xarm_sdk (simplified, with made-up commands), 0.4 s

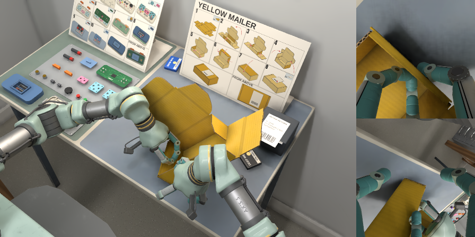R 418 -145 114, -2 41 -91, -6 91 41, 89, tips 0 -49 147, 42 24 147, -51 31 147. L 529 -40 31, 6 -49 -87, -7 87 -49, 9, tips 0 11 143, 2 -13 141, -8 -12 143. Base. Camera 24 -425 1015, 52 36 -78, 57 -82 0
right.set_servo_cartesian([418.5, -145.1, 113.7, 155.9, 0.6, -176.4])
right.set_gripper_position(533)
right.move_thumb(0.0, -48.9, 146.5)
right.move_index(42.3, 24.5, 146.8)
right.move_middle(-51.1, 31.3, 147.3)
left.set_servo_cartesian([529.0, -39.5, 30.7, -150.4, 0.9, -174.6])
left.set_gripper_position(55)
left.move_thumb(0.0, 11.2, 143.0)
left.move_index(2.0, -12.6, 140.9)
left.move_middle(-7.5, -11.7, 142.6)
base.move(0.0, 0.0, 0.0)

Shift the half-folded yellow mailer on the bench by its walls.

right.set_servo_cartesian([361.7, -163.6, 123.8, 156.1, 0.3, -176.4])
right.set_gripper_position(499)
right.move_thumb(0.0, -49.0, 146.5)
right.move_index(42.7, 24.0, 146.6)
right.move_middle(-43.9, 23.7, 147.0)
left.set_servo_cartesian([528.4, -39.6, 30.7, -152.3, -0.1, -174.7])
left.set_gripper_position(138)
left.move_thumb(0.0, -12.3, 127.2)
left.move_index(-19.9, 11.6, 117.4)
left.move_middle(20.0, 12.0, 116.9)
base.move(0.0, 0.1, 0.0)
